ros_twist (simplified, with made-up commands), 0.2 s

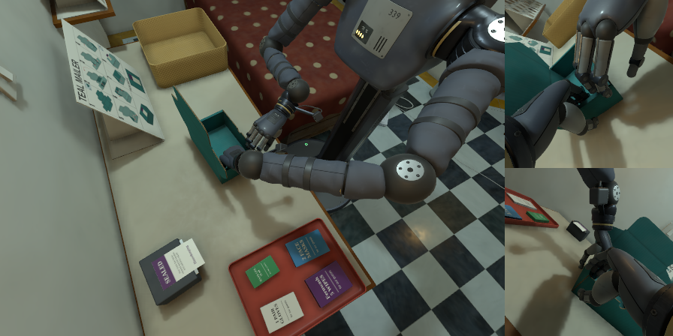R 455 11 875, 43 12 -90, 86 25 44, 46, tips 15 17 124, 21 76 125, 4 80 126, -13 77 121, -27 78 110. L 542 11 839, 0 0 -100, 2 100 0, 28, tips 15 -25 124, 21 -68 125, 4 -68 125, -12 -68 121, -28 -71 109. Camera 714 338 1513, -27 -39 -88, -85 52 3

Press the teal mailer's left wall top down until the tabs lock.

right_twist: {linear: {x: 0.000, y: 0.000, z: 0.000}, angular: {x: 0.00, y: 0.00, z: 0.00}}
right_gripper: {position: 0.031}
right_thumb: {thumb_x: 0.000, thumb_y: 0.000, thumb_z: 0.000}
right_index: {index_x: 0.000, index_y: 0.000, index_z: 0.000}
right_middle: {middle_x: 0.006, middle_y: -0.008, middle_z: -0.002}
right_ring: {ring_x: 0.000, ring_y: 0.000, ring_z: 0.000}
right_little: {little_x: 0.000, little_y: 0.000, little_z: 0.000}
left_twist: {linear: {x: 0.000, y: -0.001, z: 0.013}, angular: {x: 0.00, y: 0.00, z: 0.00}}
left_gripper: {position: 0.028}
left_thumb: {thumb_x: 0.000, thumb_y: 0.000, thumb_z: 0.000}
left_index: {index_x: 0.000, index_y: 0.000, index_z: 0.000}
left_middle: {middle_x: 0.000, middle_y: 0.000, middle_z: 0.000}
left_ring: {ring_x: 0.000, ring_y: 0.000, ring_z: 0.000}
left_little: {little_x: 0.000, little_y: 0.000, little_z: 0.000}
